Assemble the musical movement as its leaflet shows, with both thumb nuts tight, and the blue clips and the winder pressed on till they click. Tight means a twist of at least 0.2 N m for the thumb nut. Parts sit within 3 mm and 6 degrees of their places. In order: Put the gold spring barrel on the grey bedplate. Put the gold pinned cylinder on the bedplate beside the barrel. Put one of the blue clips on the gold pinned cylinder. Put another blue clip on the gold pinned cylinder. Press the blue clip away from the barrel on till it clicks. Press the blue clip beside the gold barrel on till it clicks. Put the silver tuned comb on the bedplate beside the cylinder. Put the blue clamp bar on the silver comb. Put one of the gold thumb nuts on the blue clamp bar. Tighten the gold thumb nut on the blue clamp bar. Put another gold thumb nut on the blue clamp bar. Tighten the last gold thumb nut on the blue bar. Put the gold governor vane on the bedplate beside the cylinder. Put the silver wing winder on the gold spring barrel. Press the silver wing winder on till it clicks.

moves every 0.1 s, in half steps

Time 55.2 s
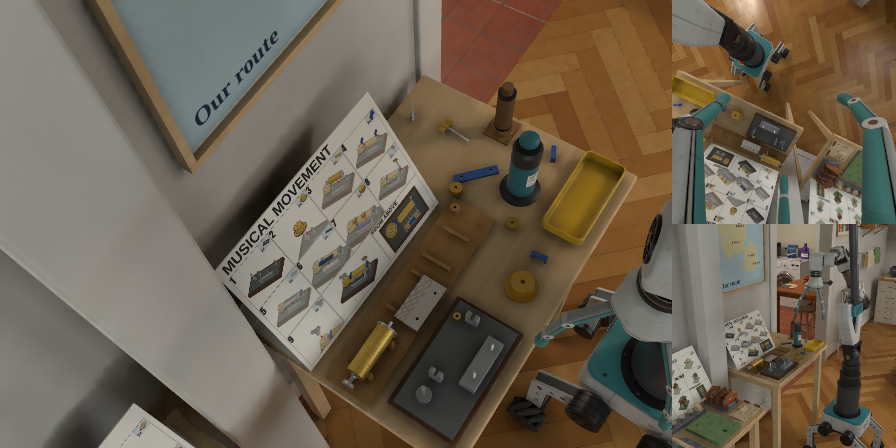C562 R561732322500600500437500422175t500404700i583548700m417548700e612665398

R502498500
R501498510500502500500t500506500i495497500m505497500e493500515
R498498526500504500500t500512500i490494500m510494500e483502537
R492500557500508500500t500512500i490494500m510494500e467506573
R487498587500514500500t500511500i491495500m509495500e452514606
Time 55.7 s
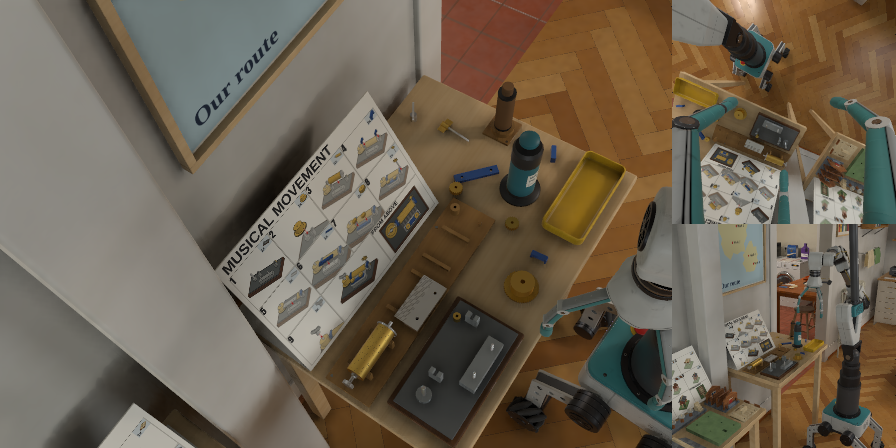C562 R560732327500600500435500424154t500417700i572542700m428542700e610665403

R481498616500518500500t500511500i490495500m510495500e438528637
R478500636500520500500t500511500i491495500m509495500e432542656
R477510644500522500500t500511500i491495500m509495500e452542654
R477524646502522500500t500511500i491494500m509494500e479532642
R479546640502522500500t500511500i491494500m509494500e502524628
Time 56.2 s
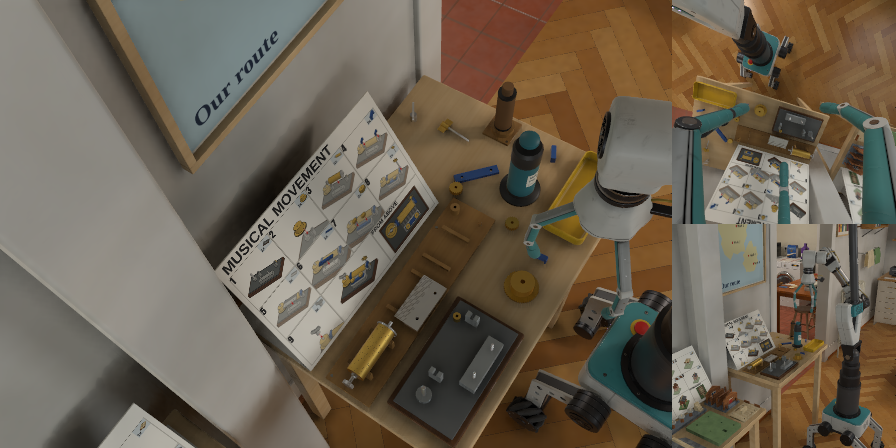C562 R555734355500600499425499434118t500436700i557533700m443533700e600671432

R480566632502522500500t500511500i490494500m510494500e511524618
R481586622502520500500t500511500i490495500m510495500e510528608
R480602610502518500500t500511500i490495500m510495500e507534598
R483614598502514500500t500512500i490494500m510494500e505538588
R485622587502514500500t500512500i490494500m510494500e500542578
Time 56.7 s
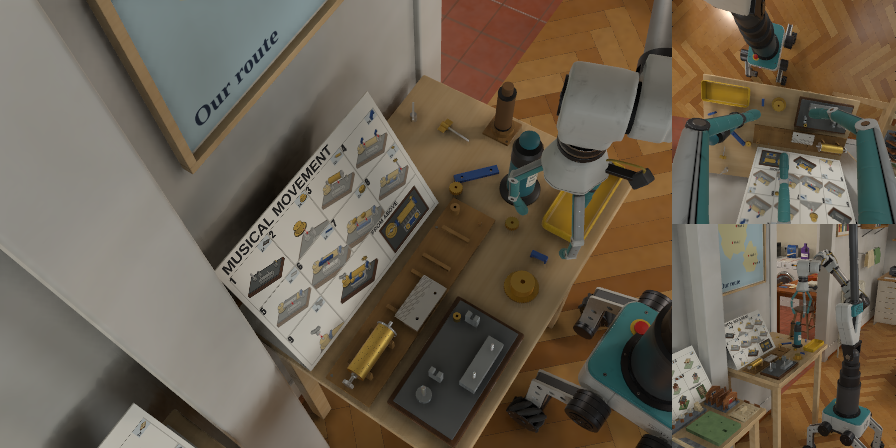C562 R552750377500600499417500444085t500453700i543525700m457525700e601677454

R486622581502512500500t500505500i490494500m510494500e499542570
R488616573500512500500t500505500i496497500m504497500e499540562
R491598561500510500500t500504500i496498500m504498500
R494576547t500514498i485491497m515491497
R494550529502504502500t500501500i498499500m502499500
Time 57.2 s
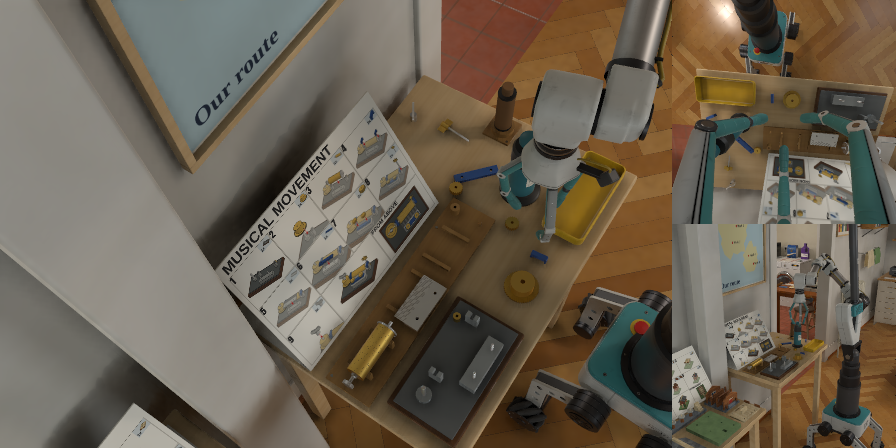C562 R549774393500600499413500451048t500469699i526515698m474515698e601684466

R497526514t500497500
R498510504
hold
hold
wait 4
R502498494
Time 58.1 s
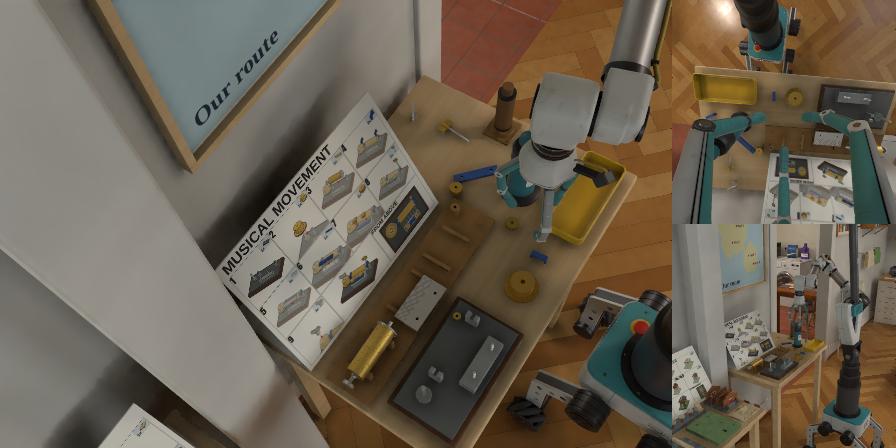C562 R549776395500600500413500451062t500463699i532519700m468518700e601686467

hold
hold
hold
hold
R499514492500506500500
R499536486500510500500
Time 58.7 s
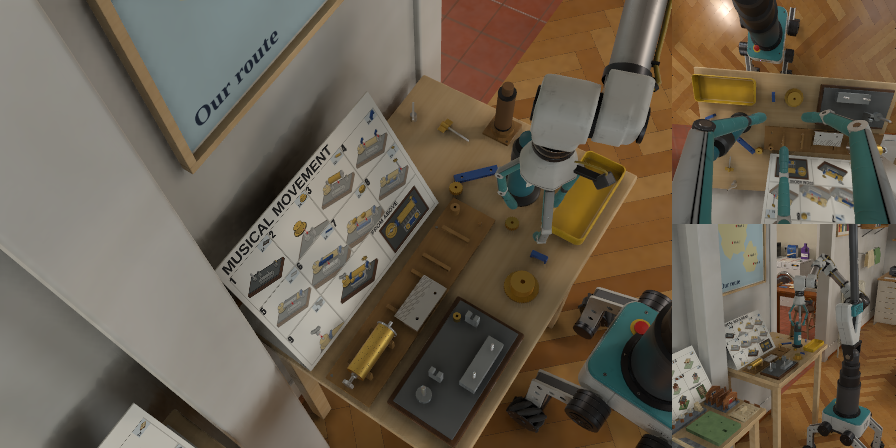C562 R549777394499600500412500453062t500463699i532519700m468519700e601686467

R498568478500518498500e475512482
R498594472500526498500e464516473
R497618466500532500500e453522463
R499634462500536500500e447526456
R499636462498534500500e444532452
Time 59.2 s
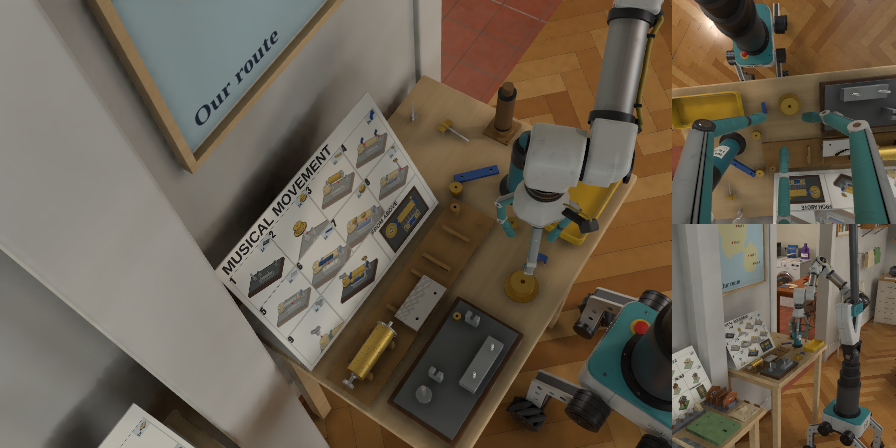C562 R548796389500600500405501468062t500463699i532519700m468519700e593689461

R500626468498530500500
R500602478
R501578486500510502500
R502546494500504502500
R502524496
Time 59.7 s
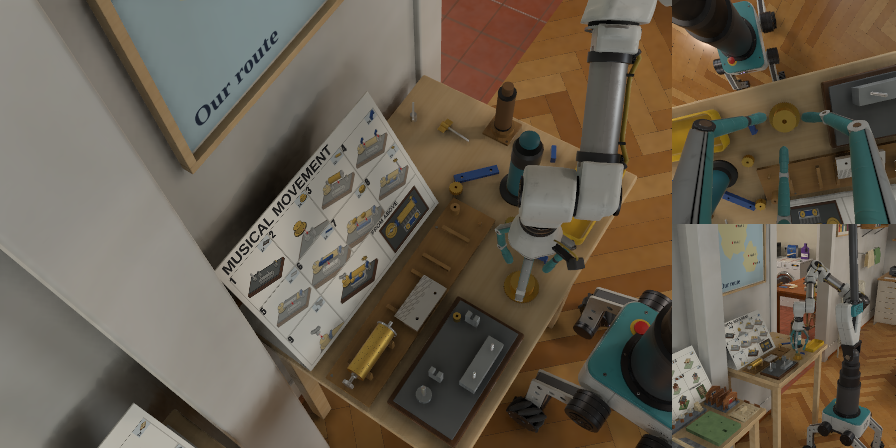C562 R548816385501600500402501481062t500463699i532519700m468519700e584695453

hold
hold
hold
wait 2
R498512498
R498528500
